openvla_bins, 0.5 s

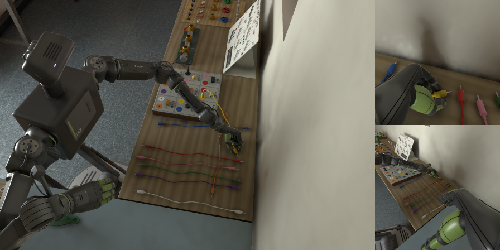R -298 195 923, -18 13 97, 94 -27 21, 96, tips 15 -12 123, 21 106 124, 4 106 125, -13 107 122, -28 104 102. L 231 119 1443, 20 96 17, -95 23 -19, 10, tips 17 -29 125, 15 -65 126, 7 -44 74, -10 -40 65, -21 -39 59. Base. Camera 1247, 2 -59 -81

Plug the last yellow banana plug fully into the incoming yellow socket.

128 128 128 128 128 128 255 128 128 128 128 128 128 128 128 128 128 128 128 128 128 128 129 128 127 128 130 127 0 128 122 128 129 134 129 128 128 128 128 128 128 128 128 128 128 128 128
